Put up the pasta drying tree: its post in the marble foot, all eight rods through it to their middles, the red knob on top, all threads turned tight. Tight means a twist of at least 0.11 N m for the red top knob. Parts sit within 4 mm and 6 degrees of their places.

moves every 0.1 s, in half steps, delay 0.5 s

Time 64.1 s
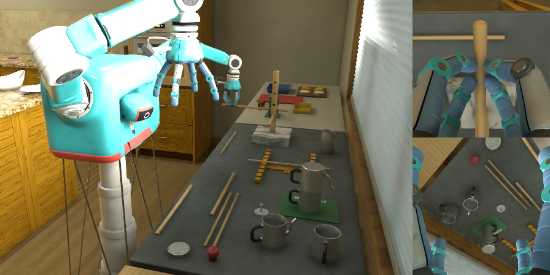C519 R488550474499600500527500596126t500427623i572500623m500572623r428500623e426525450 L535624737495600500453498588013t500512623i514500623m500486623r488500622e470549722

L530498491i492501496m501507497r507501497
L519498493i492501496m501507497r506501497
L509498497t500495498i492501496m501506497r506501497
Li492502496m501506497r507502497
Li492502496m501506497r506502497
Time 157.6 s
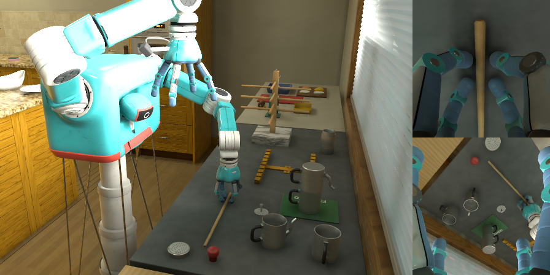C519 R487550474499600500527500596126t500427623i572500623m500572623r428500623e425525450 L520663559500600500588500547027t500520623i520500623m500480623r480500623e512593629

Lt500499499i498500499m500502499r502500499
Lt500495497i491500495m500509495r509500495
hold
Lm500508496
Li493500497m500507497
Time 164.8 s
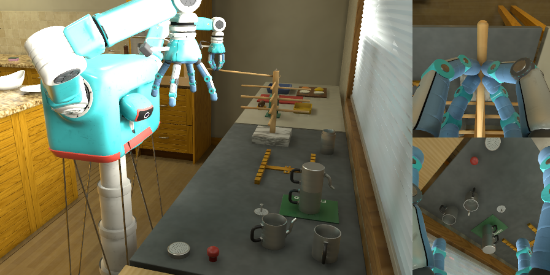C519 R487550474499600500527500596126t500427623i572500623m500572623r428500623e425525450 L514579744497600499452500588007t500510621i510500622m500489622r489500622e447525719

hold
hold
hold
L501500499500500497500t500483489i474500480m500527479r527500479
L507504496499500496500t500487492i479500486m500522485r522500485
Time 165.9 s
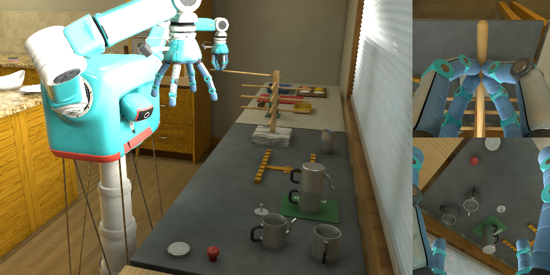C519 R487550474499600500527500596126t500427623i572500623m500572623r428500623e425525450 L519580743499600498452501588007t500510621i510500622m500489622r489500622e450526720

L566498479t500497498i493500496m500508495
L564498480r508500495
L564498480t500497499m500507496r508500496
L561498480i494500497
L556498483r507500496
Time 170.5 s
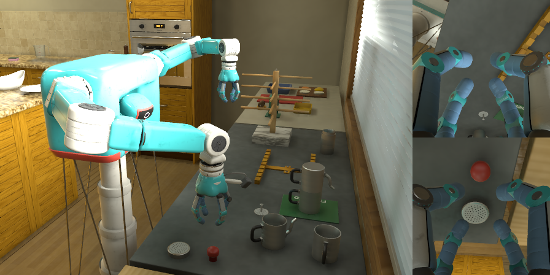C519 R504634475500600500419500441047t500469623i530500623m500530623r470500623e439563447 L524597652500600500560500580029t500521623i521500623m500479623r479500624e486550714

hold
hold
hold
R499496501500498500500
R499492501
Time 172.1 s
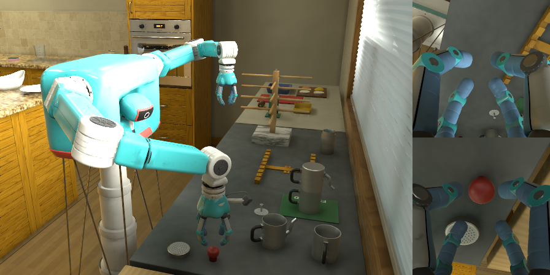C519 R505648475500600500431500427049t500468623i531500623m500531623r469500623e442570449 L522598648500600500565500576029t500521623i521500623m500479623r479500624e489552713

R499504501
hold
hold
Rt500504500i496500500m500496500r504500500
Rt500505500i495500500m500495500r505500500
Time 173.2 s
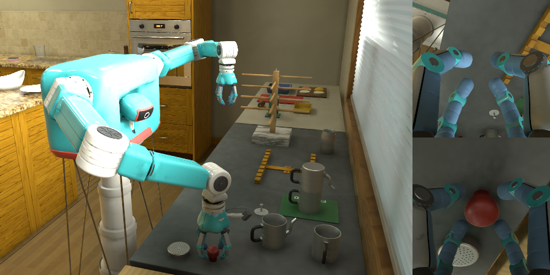C519 R505658475499600499431499427044t500471623i529500623m500529623r471500623e444576451 L522598648500600500565500576029t500521623i521500623m500479623r479500624e489552713

Rt500501500i499500500m500498500r501500500
Rt500505498i492500497m500492497r507500497
Rt500509495i486500493m500486493r514500493
Rt500512494i482500491m500482491r518500491
Rr516500492
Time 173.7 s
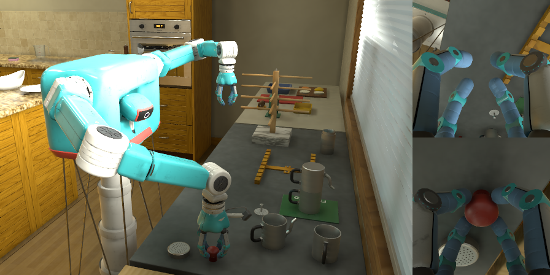C519 R505658475499600499431499427031t500478623i522500624m500523624r478500624e444576451 L522598648500600500565500576029t500521623i521500623m500479623r479500624e489552713

hold
hold
R500486500
R500470500
R497454500
R494442503500496500500
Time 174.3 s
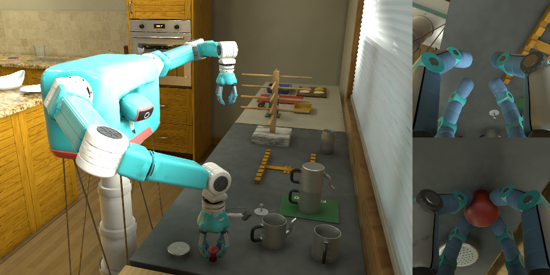C519 R505658475499600499431499427028t500480623i521500623m500521623r480500623e444576451 L522598648500600500565500576029t500521623i521500623m500479623r479500624e489552713

R493430504500486500500e490456490
R490422507500474500500
R484416512500460500500
R480412516500446500500
R477410519500438500500
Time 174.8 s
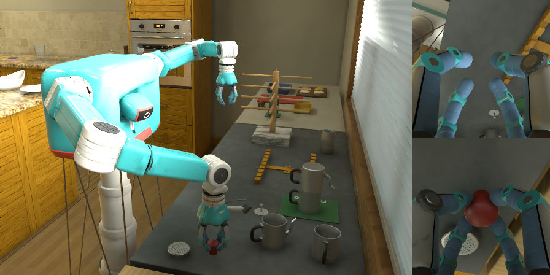C519 R505651475499600499432499427028t500480623i521500623m500521623r480500623e443573450 L522598648500600500565500576029t500521623i521500623m500479623r479500624e489552713

R474408519499434501500
R474406519499432501500
R475408521500430500500
R475408521500430500500
R474406519500430500500
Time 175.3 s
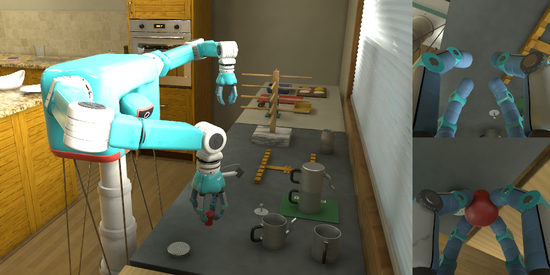C519 R501629478500600499462499407028t500480623i521500623m500521623r480500623e439560447 L522598648500600500565500576029t500521623i521500623m500479623r479500624e489552713

R474408519499432501500
R475408521499432501500
R475410521501432501500e493464507
R475408521500430500500e494464508
R474408519500432500500e497468508
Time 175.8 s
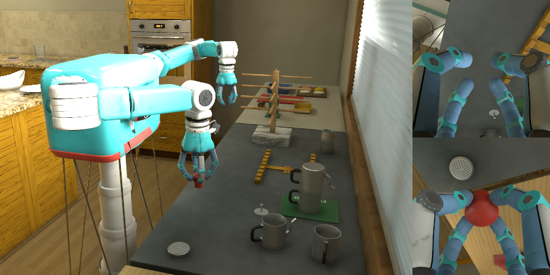C519 R495604484500600499527499404028t500480623i521500623m500521623r480500623e434549445 L522598648500600500565500576029t500521623i521500623m500479623r479500624e489552713

R474410519499434501500e501470510
R478420518499440501500e504474510
R483432517500448500500
R487450510500464500500
R491468505500478500500e498484507
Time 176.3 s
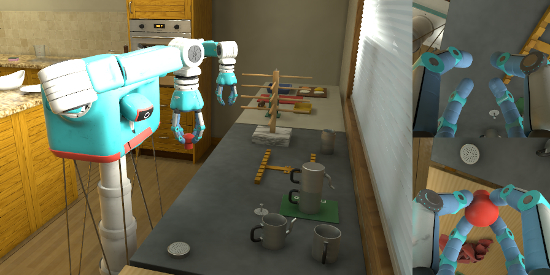C519 R488579490501600500581499441028t500480623i521500623m500521623r480500623e431539447 L522598648500600500565500576029t500521623i521500623m500479623r479500624e489552713

R496484504500488500500e500488506
Re499496501
hold
hold
hold
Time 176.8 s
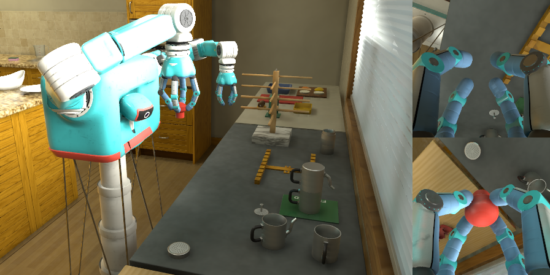C519 R483561493500600500599500484028t500480623i521500623m500521623r480500623e431533449 L522598648500600500565500576029t500521623i521500623m500479623r479500624e489551713

hold
hold
R497498500
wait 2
R499498501 B499500500
B490500500
B475500500
B463500500
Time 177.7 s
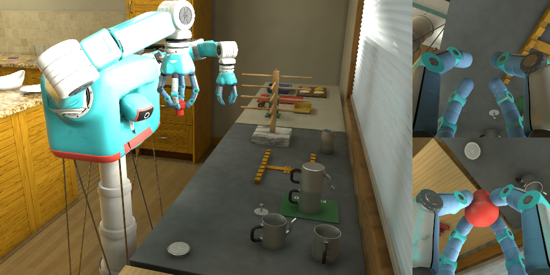C519 R483560494500600500599500487028t500480623i521500623m500521623r480500623e431531449 L522598648500600500565500576029t500521623i521500623m500479623r479500624e489552713

B457500500
B460500500
L506500497 B471500500
B486500500
B496500503
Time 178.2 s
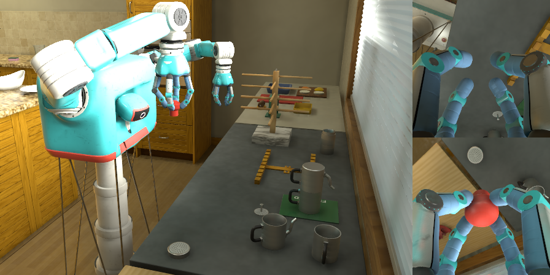C519 R477561496500600500599500487028t500480623i521500623m500521623r480500623e425531451 L516599650500600500565500576029t500521623i521500623m500479623r479500624e484552714

B499500510
B499500520
B499501528
R494496503i484500493r515500494 L493496504 B499502535
B498503541
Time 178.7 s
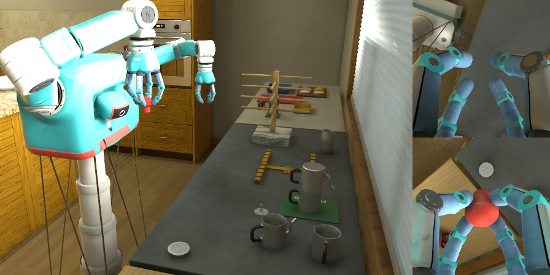C519 R461560500501600500599499487028t500480623i521500623m500521623r480500623e409531456 L500598655500600500565500576029t500521623i521500623m500479623r479500624e468552719

B498503549
R500498500 B498504556
B498506560
R501498501 B498508565
B497509571
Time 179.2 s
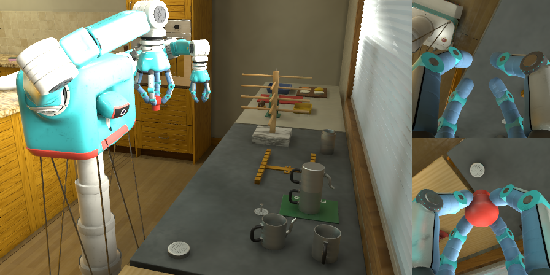C519 R468560506501600500600499496028t500480623i521500623m500521623r480500623e418531457 L493598663500600500558500582029t500521623i521500623m500479623r479500624e457552724

L499498501 B497511575
B498513580
L499498501 B498515583
R503498503 B498517585
B500519590
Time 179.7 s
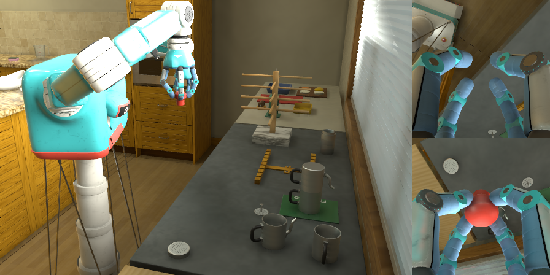C519 R484560523500600500598500517028t500480623i521500623m500521623r480500623e444531463 L475598682500600500539500592029t500521623i521500623m500479623r479500624e428552733

B500521588
R501498504 B500523581
B500525580
L499496499 B500528577
B500531567
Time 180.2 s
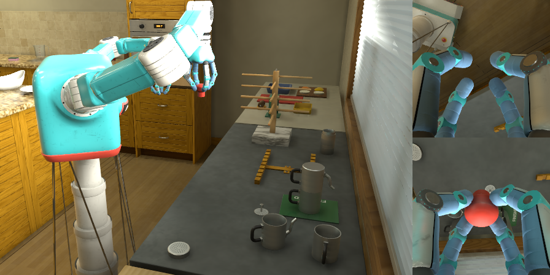C519 R498560549500600500589499545028t500480623i521500623m500521623r480500623e476531480 L443598699500600500511500599029t500521623i521500623m500479623r479500624e385551734

B499533566
R499498499 B499535563
B498537559
B498539555
B498541551
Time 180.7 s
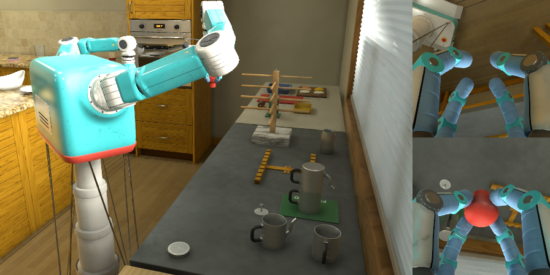C519 R506560583500600500571500570028t500480623i521500623m500521623r480500623e508531512 L408598709500600500479500598029t500521623i521500623m500479623r479500624e340551723

B498542544
L501498501 B498544533
B497546528
R500498497 B497547522
B497548519
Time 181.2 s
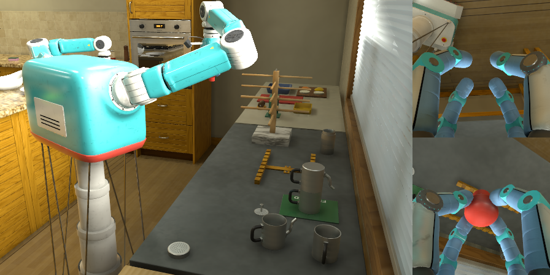C519 R506560610500600500552499586028t500480623i521500623m500521623r480500623e524531542 L380598708500600500456500590029t500521623i521500623m500479623r479500624e310551705

B497549511
hold
L501496499 B502550499
B512550499
B522550486
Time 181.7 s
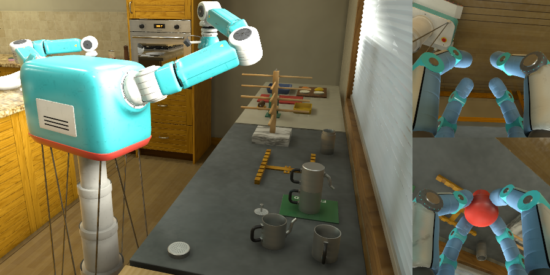C519 R504560625500600500541500591028t500480623i521500623m500521623r480500623e531531560 L367598706500600500445500584029t500521623i521500623m500479623r479500624e297552693

R505502509 L505502509 B530548480
B537547479
L501498499 B544547478
R497496497 B551546477
B556544477
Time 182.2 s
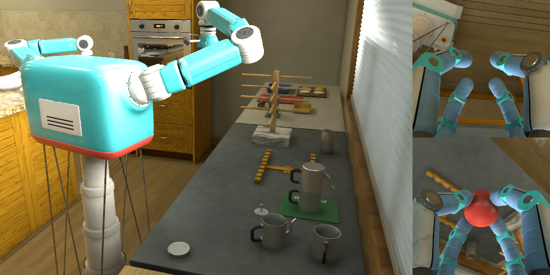C519 R504560633501600501537499593028t500480623i521500623m500521623r480500623e534531571 L363598708500600501442500581029t500521623i521500623m500479623r479500624e293552691

B560543477
B564542476
B564541476
B564540476
B562538475
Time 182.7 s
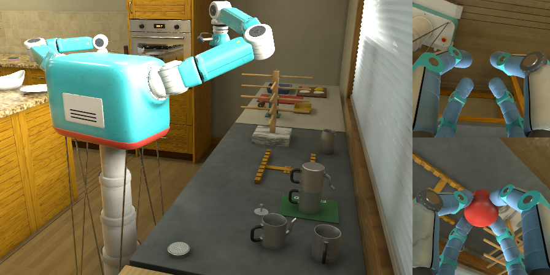C519 R517560656500600501536499593028t500480623i521500623m500521623r480500623e547531592 L377598731500600500442500581029t500521623i521500623m500479623r479500624e305552712

B559537475
B555536475
L499496496 B550535474
B543534474
B535534474
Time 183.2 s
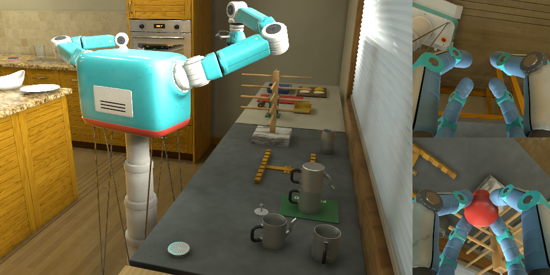C519 R536560688500600500536500593028t500480623i521500623m500521623r480500623e565531623 L396598763500600500442500581029t500521623i521500623m500479623r479500624e324552743

R497496494 B526533474
B517533474
B507533474
hold
hold
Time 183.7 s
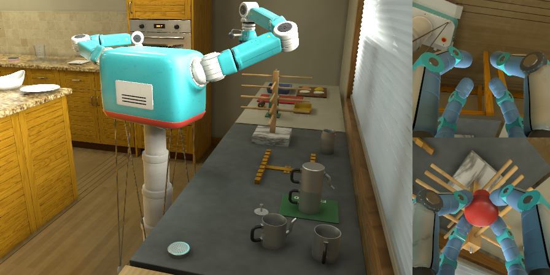C519 R551560713500600500536500593028t500480623i521500623m500521623r480500623e580531649 L411598789500600500442500581029t500521623i521500623m500479623r479500624e339552770

hold
hold
hold
Ri485499493m500482491r515499493
hold
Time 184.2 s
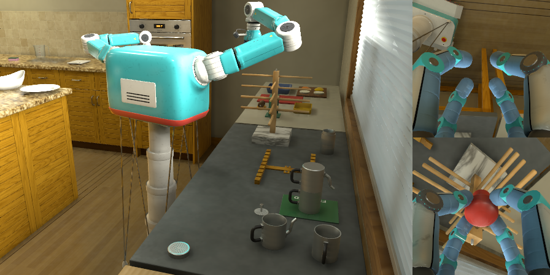C519 R556560714500600500541500591028t500480623i521500623m500521623r480500623e583531651 L420598796500600500446500584029t500521623i521500623m500479623r479500624e348552782

R499496499 L497498497
hold
B500500500
R511498500
R534498507
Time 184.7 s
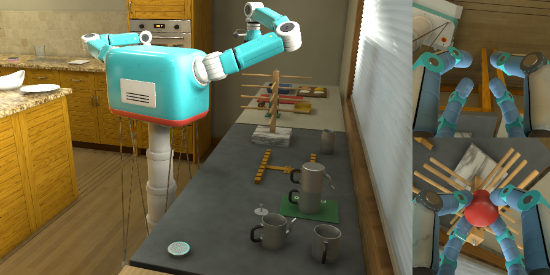C519 R556560714500600500541500591027t500480623i521500623m500521623r480500623e583531651 L419598796500600500446500584029t500521623i521500623m500479623r479500624e348552783

R553498513500498500500e499494493 L497498497
R572494515500496500500e497494497
R587498519 L497496497
R594506524497498500500
R582510519 L504498502
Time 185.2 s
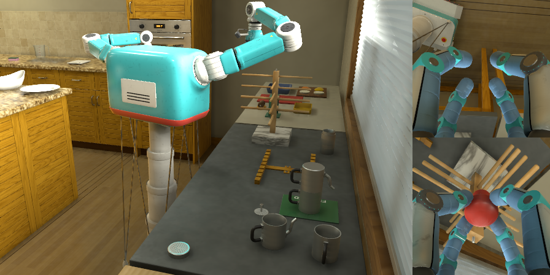C519 R559560715500600500541500591027t500480623i521500623m500521623r480500623e584531651 L420598797500600500446500584029t500521623i521500623m500479623r479500624e349552784

R555514511
R528514504
R511512500
R503508500i485499493r515499493
Ri485499493r515499493
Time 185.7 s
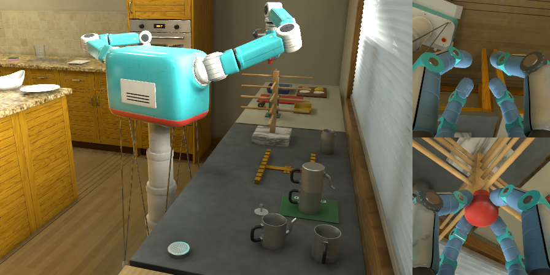C519 R580561720499600499539501592027t500480623i521500623m500521623r480500623e584533652 L419598796500600500446500584029t500521623i521500623m500479623r479500624e348552782

Ri485499493r515499493
Ri485499493r515499493
R499498499500498500500i485499493r515499493
R499498499i485499493r515499493
Ri485499493r515499493
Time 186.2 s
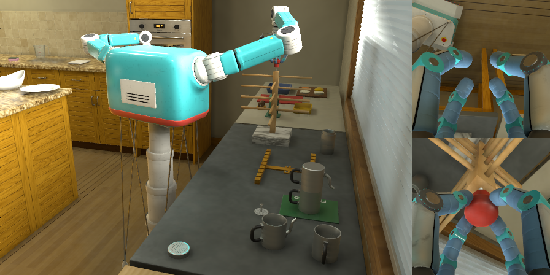C519 R586565721499600499539501592027t500480623i521500623m500521623r480500623e584535653 L419598796500600500446500584029t500521623i521500623m500479623r479500624e348552782

R500502497i485499493r515499493
R500506497i485499493r515499493
R500510497i485499493r515499493
R499510499i485499493r515499493
R499508499i485499493r515499493
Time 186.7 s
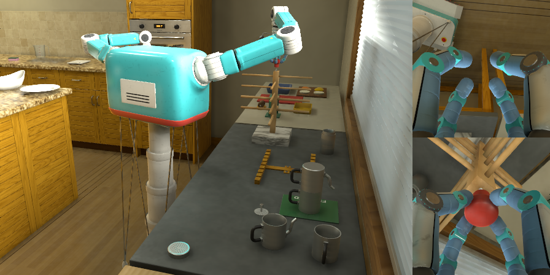C519 R586565721500600499538501593027t500480623i521500623m500521623r480500623e585535653 L419598796500600500446500584029t500521623i521500623m500479623r479500624e348552782

R499508499i485499493r515499493
R499508499i485498493r515498493
R499508499i485498493r515498493
R499498499i485498493r515498493
Ri485498493r515498493
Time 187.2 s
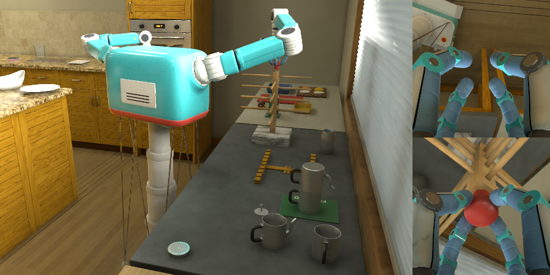C519 R586568721500600499538501593027t500480623i521500623m500521623r480500623e585536652 L419598796500600500446500584029t500521623i521500623m500479623r479500624e348552782

Ri485498493r515498493
Ri485498493r515498493
Ri485498493r515498493
Ri485498493r515498493
R499498499500504500500i485498493r515498493
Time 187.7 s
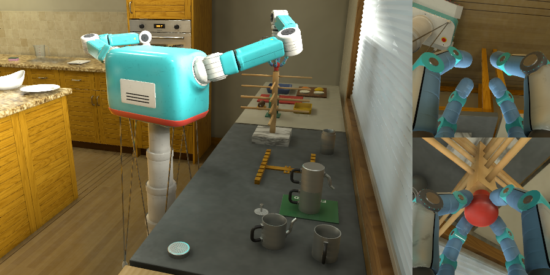C519 R586569721500600499538501593027t500480623i521500623m500521623r480500623e585537652 L419598796500600500446500584029t500521623i521500623m500479623r479500624e348552782

R499498499500536500500i485498493r515498493
R499498499500578500500i485498493r515498493
R499498499500598500500i485498493r515498493
R500498500500604500500i485498493r515498493
R500498500500606500500i485498493r515498493
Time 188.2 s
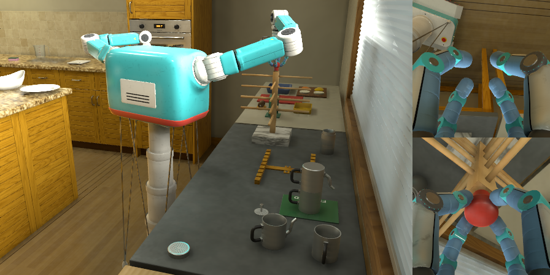C519 R586569721500600499538501592027t500480623i521500623m500521623r480500623e585537652 L419598796500600500446500584029t500521623i521500623m500479623r479500624e348552782

R499498499500606500500i485498493r515498493e496488496
R499498499501604499500i485498493r515498493
R499498499501604499500i485498493r515498493
R501498499500604500500i485498493r515498493
R501498499500604500500i485498493r515498493
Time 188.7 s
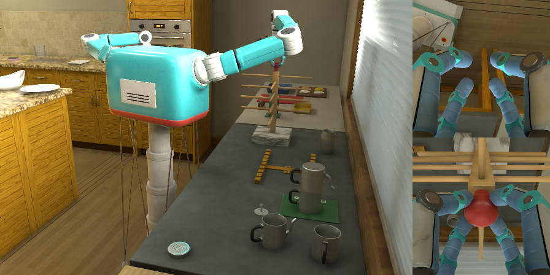C519 R586569721499600499592501538027t500480623i521500623m500521623r480500623e585536652 L419598796500600500446500584029t500521623i521500623m500479623r479500624e348552782

R499498499500604500500i485498493r515498493e496488496
R499498499500606500500i485498493r515498493
R500498497500606500500i485498493m501483491r515498493
R501498499500604500500i485498493m501483491r515498493
R500498500500604500500i485498493m501483491r515498493
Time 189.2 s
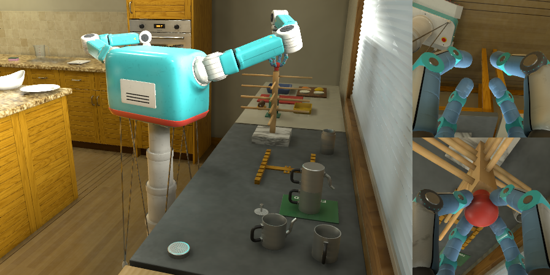C519 R586569721500600499583500444027t500480623i521500623m500521623r480500623e584534651 L419598796500600500446500584029t500521623i521500623m500479623r479500624e348552782

R499498499501604499500i485498493r515498493
R500498497499604499500i485498494m501483492r515498493e496488496
R500498497500604500500i485498494m501483492r515498493
R499498499500604500500i485498494m501483492r515498493
R499500499500604500500i485498493m501483492r515498493
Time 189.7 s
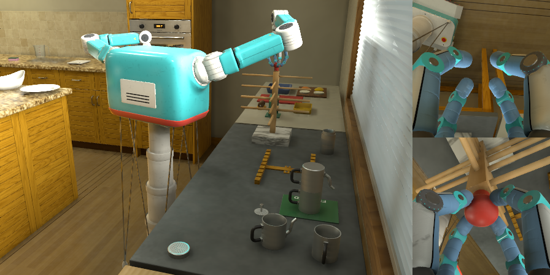C519 R587569721499600499498499400027t500480623i521500623m500521623r480500623e583532651 L419598796500600500446500584029t500521623i521500623m500479623r479500624e348552782

R499500499500606500500i485498493m501483492r515498493
R500498497500604500500i485498493m501483492r515498493e494488497
R500498497500604500500i485498493m501483492r515498493
R497500497500604500500i485498493m501483492r515498493
R497500497500606500500i485498493m501483492r515498493
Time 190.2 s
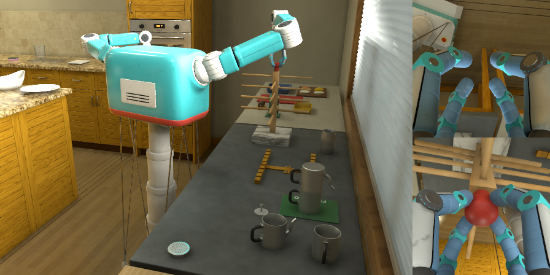C519 R587569721499600499415499447027t500480623i521500623m500521623r480500623e583529650 L419598796500600500446500584029t500521623i521500623m500479623r479500624e348552782

R500500497500604500500i485498493m501483492r515498493
R500500497500604500500i485498493m501483492r515498493e494488500
R499500499500602500500t500509495i487498494m501485493r513498494
R499500499500570500500t500504499i494499498m500494498r506499498
Rt500499500i501500500m500501500r499500500
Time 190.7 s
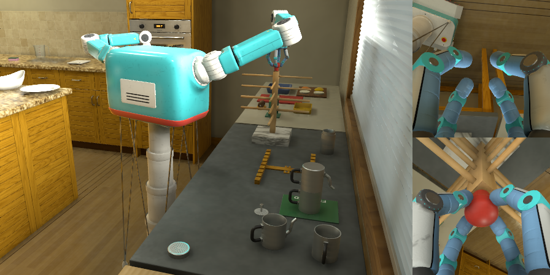C519 R586569721500600499409500542027t500480623i521500623m500521623r480500623e582527650 L419598796500600500446500584029t500521623i521500623m500479623r479500624e348552782

R499500499500500500500t500498500i502500500m500502500r498500500
R499500499500488500500t500497500i503500500m500503500r497500500
R500498500500456500500t500497500i503500500r497500500
R501498499500418500500m500502500
R499498499500398500500m500501500
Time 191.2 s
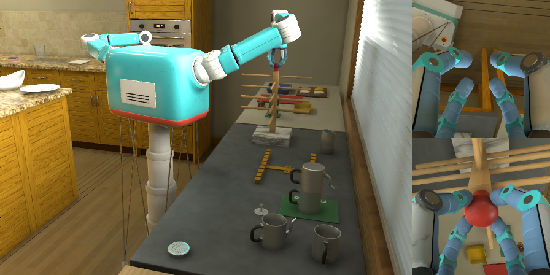C519 R586569721500600499467501594029t500479623i521500623m500521623r479500623e580525649 L419598796500600500446500584029t500521623i521500623m500479623r479500624e348552782

R499496499500394500500
R499496499500392500500t500499500m500501500e501504501
R499498499500394500500
R499496499500394500500
R499496499500394500500r499500500
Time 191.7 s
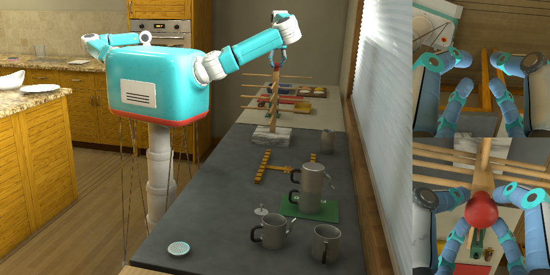C519 R587570721500600499431501572036t500475623i525500623m500525623r475500623e581526649 L419598796500600500446500584029t500521623i521500623m500479623r479500624e348552782

R499498499500394500500
R499498499500392500500
R500498500500392500500e503504500
R501498499500394500500
R500498497500394500500
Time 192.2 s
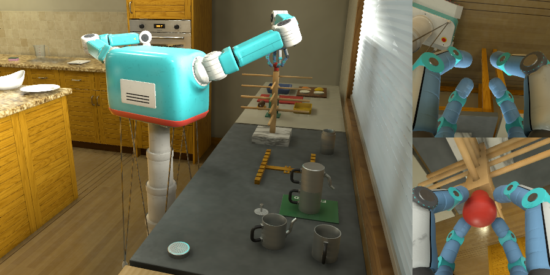C519 R586569721500600499402499479038t500474623i525500623m500526623r475500623e582528650 L419598796500600500446500584029t500521623i521500623m500479623r479500624e348552782

R499498499500394500500
R499496499500392500500
R499496499500394500500
R499498499500394500500e501504501
R499498499500394500500
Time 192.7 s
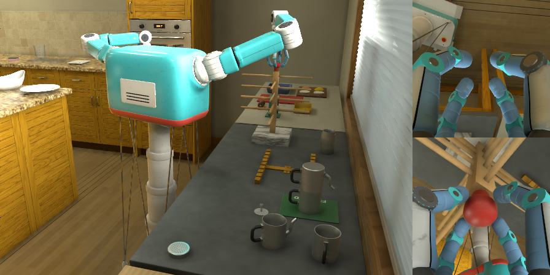C519 R587570721500600499466499406038t500474623i525500623m500526623r474500623e583530650 L419598796500600500446500584029t500521623i521500623m500479623r479500624e348552782

R499496499500394500500
R499496499500394500500
R501498499500394500500
R501498499500394500500
R499496499499394501500e500502503
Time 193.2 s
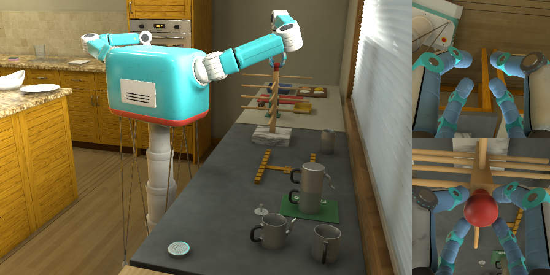C519 R586570721500600499562499421038t500474623i525500623m500526623r474500623e584533651 L419598796500600500446500584029t500521623i521500623m500479623r479500624e348552782

R499496499499394501500
R499498499500394500500
R499498499500394500500t500502500i498500500m500498500r503500500
R499498499500394500500t500505500i495500500m500495500r505500500
R499498499500396500500r505500500
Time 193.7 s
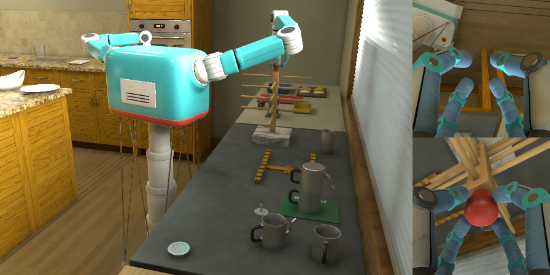C519 R587570721500600499599500511038t500474623i525500623m500526623r474500623e585535651 L419598796500600500446500584029t500521623i521500623m500479623r479500624e348552782

R499498499500426500500t500505500i495500500m500495500r505500500
R499496499500464500500t500501500i499500500m500499500r503500500
Rt500504498i493500497m500494497r507500497
R499498499500498500500t500508496i487500494m500487494r513500494
Rt500512494i482500491m500482491r517500491
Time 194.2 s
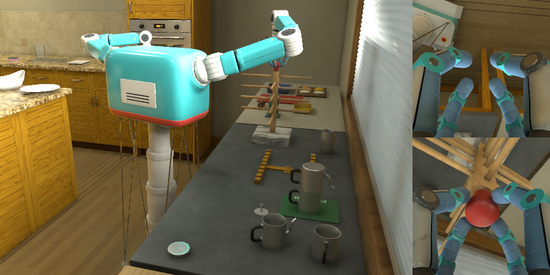C519 R587570721500600499544501590033t500477623i523500623m500523623r477500623e585537652 L419598796500600500446500584029t500521623i521500623m500479623r479500624e348552782

Rt500511495i483500492m500484492r516500492
R499496499500504500500m500484493
R499496499500538500500e497490497
R499496499500580500500
R499496499500602500500
